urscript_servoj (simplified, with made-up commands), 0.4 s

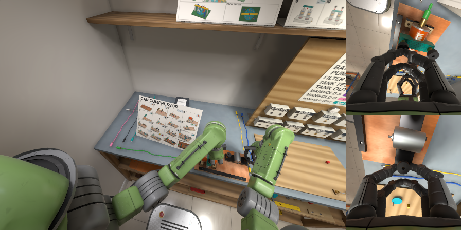R joints 22 -1 46 66 122 145 88, 486 -363 71, 0 0 -100, 98 20 0, 20, tips 18 -18 146, 18 18 147, -18 5 142, -18 -6 142. L joints -42 -10 65 64 58 -134 -72, 406 -141 142, 7 -25 -97, 97 23 1, 0, tips 18 4 145, 18 -5 146, -18 -5 146, -18 5 146. Torso joints 779. Base. Camera 108 17 764, 65 15 -74, 23 -97 0
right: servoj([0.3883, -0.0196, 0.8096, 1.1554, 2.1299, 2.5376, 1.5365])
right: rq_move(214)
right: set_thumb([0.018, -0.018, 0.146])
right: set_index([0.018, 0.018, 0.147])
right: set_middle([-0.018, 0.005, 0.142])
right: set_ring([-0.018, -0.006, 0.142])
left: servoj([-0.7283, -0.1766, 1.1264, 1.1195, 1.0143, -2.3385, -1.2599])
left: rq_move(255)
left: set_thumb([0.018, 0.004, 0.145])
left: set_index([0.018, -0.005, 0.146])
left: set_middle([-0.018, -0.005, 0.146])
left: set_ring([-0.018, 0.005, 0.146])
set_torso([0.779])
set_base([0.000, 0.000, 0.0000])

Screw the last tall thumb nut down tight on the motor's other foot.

right: servoj([0.3931, 0.0041, 0.6560, 1.3469, 2.0104, 2.6819, 2.3512])
right: rq_move(244)
right: set_thumb([0.018, 0.000, 0.139])
right: set_index([0.018, -0.007, 0.136])
right: set_middle([-0.018, -0.006, 0.137])
right: set_ring([-0.018, 0.004, 0.138])
left: servoj([-0.7236, -0.1789, 1.0987, 1.1268, 1.0031, -2.3089, -1.2824])
left: set_thumb([0.018, -0.013, 0.137])
left: set_index([0.018, 0.022, 0.131])
left: set_middle([-0.018, 0.019, 0.132])
left: set_ring([-0.018, -0.019, 0.132])
set_base([0.000, 0.000, -0.0001])
